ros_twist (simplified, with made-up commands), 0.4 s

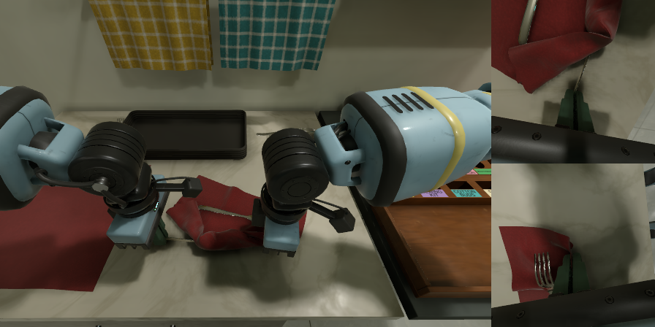R 407 -55 816, 0 1 -100, -99 14 0, 3. L 414 165 820, 0 0 -100, -100 3 0, 2. Base. Head 0 45. Camera 227 0 1207, 71 0 -71, 0 -100 0

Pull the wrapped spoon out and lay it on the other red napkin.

right_twist: {linear: {x: 0.000, y: 0.000, z: 0.000}, angular: {x: 0.00, y: 0.00, z: 0.00}}
right_gripper: {position: 0.004}
left_twist: {linear: {x: 0.000, y: 0.000, z: 0.000}, angular: {x: 0.00, y: 0.00, z: 0.00}}
left_gripper: {position: 0.004}
cmd_vel: {linear: {x: 0.000, y: 0.000}, angular: {z: 0.000}}
head: {pan: 0.00, tilt: 0.00}
